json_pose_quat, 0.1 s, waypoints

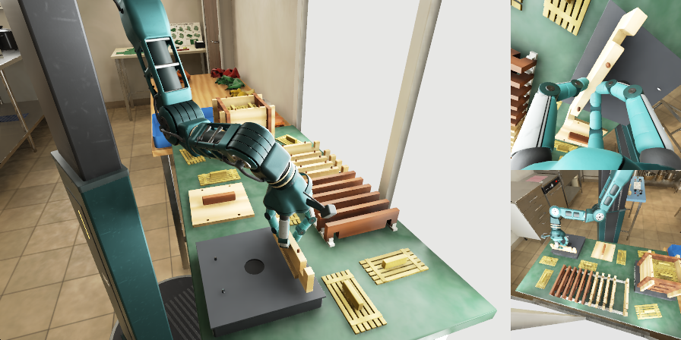R 114 -447 103, 0 0 -100, -89 45 0, 8, tips 0 -20 152, 7 4 148, -7 4 148. Base. Camera -263 -769 562, 58 64 -50, 73 -68 -2
{"arm": {"position": [0.114, -0.447, 0.103], "rotation": [0.000, 0.526, -0.850, 0.001], "gripper": 0.008, "thumb": [0.000, -0.020, 0.152], "index": [0.007, 0.004, 0.148], "middle": [-0.007, 0.004, 0.148]}, "base": [0.000, 0.000, 0.000]}

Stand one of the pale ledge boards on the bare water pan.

{"arm": {"position": [0.112, -0.445, 0.100], "rotation": [0.004, 0.523, -0.853, 0.003], "gripper": 0.000, "thumb": [0.000, 0.008, 0.136], "index": [-0.007, -0.003, 0.138], "middle": [0.007, -0.003, 0.138]}}
